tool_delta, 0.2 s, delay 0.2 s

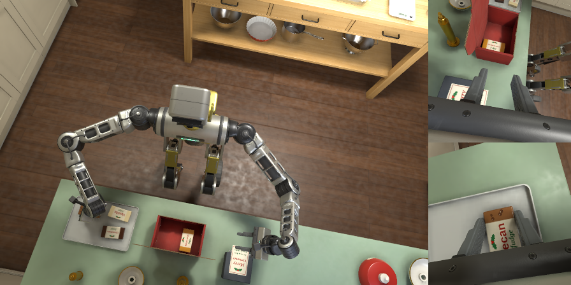R -495 1404 199, -52 85 9, 17 -1 99, 49. L 192 1186 54, -69 71 12, 18 0 98, 40. Base. Camera 1428, 7 93 36, 100 -8 0

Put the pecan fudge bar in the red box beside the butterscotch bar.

R519499449502499497497 B500500500
